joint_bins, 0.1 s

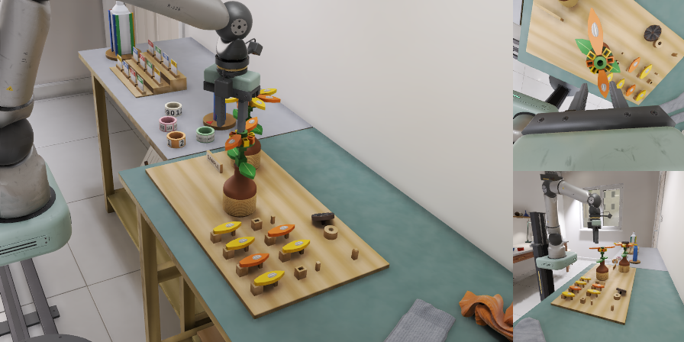R joints 63 19 51 101 -16 66 -41, 478 -173 258, 1 1 -100, 54 -84 0, 40. Torso joints 467. Base. Camera -49 -1157 816, 44 73 -52, 87 -49 5

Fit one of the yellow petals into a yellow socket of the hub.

140 117 129 138 142 117 124 93 128 128 128 128
